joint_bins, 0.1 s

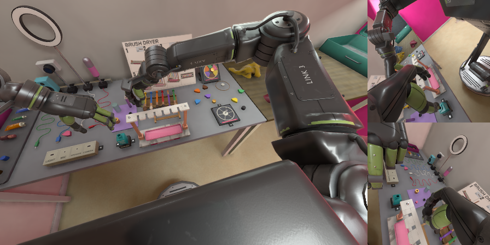R joints 103 21 -105 101 -103 43 -131, 477 71 247, -6 12 -99, 73 68 4, 17, tips 15 31 124, 23 62 125, 7 64 125, -10 43 56, -22 42 51. L joints 75 66 -62 117 116 -78 -42, 366 198 282, 1 0 -100, 4 100 0, 70, tips 15 -4 124, 24 -89 125, 7 -90 125, -10 -40 66, -22 -39 59. Torso joints 448. Base. Head -16 56. Camera 91 -17 625, 53 -15 -83, -27 -96 0

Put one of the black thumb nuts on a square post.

128 119 130 126 132 130 123 6 128 128 128 128 128 128 128 128 128 128 128 128 128 128 128 128 128 128 128 128 128 128 187 128 128 128 128 128 128 128 128 128 128 128 128 128 128 128 128 128 128 128 128 128
